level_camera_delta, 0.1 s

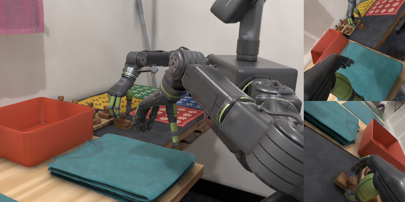R -105 386 1185, 1 100 -1, -59 -1 -81, 48, tips 15 15 125, 24 78 126, 6 78 126, -10 40 66, -22 38 59. L 29 309 785, 0 100 0, 60 0 -80, 96, tips 15 12 123, 21 -106 124, 4 -106 125, -13 -107 122, -28 -104 102. Base. Camera 1201, 1 27 96, 100 -2 0

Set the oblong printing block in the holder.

R500500500500500500492t500506500i500494500m500494500r500501499l500500500 L500500500 B500500500
